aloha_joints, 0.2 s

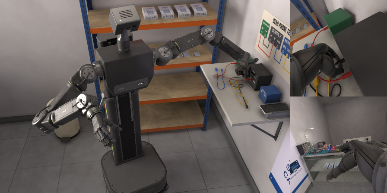R joints 31 57 -15 138 31 -67 98, 517 -205 296, 60 61 -52, 80 -52 30, 81, tips 13 -10 103, 18 89 104, 3 90 105, -11 90 102, -24 88 86. L joints 48 107 -97 64 93 -53 137, 110 813 28, 31 24 -92, 93 -27 24, 1, tips 14 -28 91, 15 -47 92, 6 -38 52, -9 -36 47, -18 -35 43. Torso joints 714. Base. Camera 1234 -362 1026, -74 29 -60, 39 92 -4
[0.831, 1.863, -1.695, 1.108, 1.620, -0.931, 2.385, 0.02, 0.014, -0.028, 0.091, 0.015, -0.047, 0.092, 0.006, -0.038, 0.052, -0.009, -0.036, 0.047, -0.018, -0.035, 0.043, 0.539, 0.995, -0.255, 2.402, 0.546, -1.161, 1.714, 1.00, 0.013, -0.010, 0.103, 0.018, 0.089, 0.104, 0.003, 0.090, 0.105, -0.011, 0.090, 0.102, -0.024, 0.088, 0.086, 0.714, 0.000, 0.000, 0.000]

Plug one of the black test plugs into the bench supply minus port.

[0.826, 1.879, -1.678, 1.133, 1.602, -0.940, 2.400, 0.04, 0.015, -0.028, 0.090, 0.015, -0.049, 0.092, 0.006, -0.038, 0.052, -0.009, -0.036, 0.047, -0.018, -0.034, 0.044, 0.539, 0.995, -0.255, 2.402, 0.546, -1.161, 1.714, 1.00, 0.013, -0.010, 0.103, 0.018, 0.089, 0.104, 0.003, 0.090, 0.105, -0.011, 0.090, 0.102, -0.024, 0.088, 0.086, 0.714, 0.000, 0.000, 0.000]
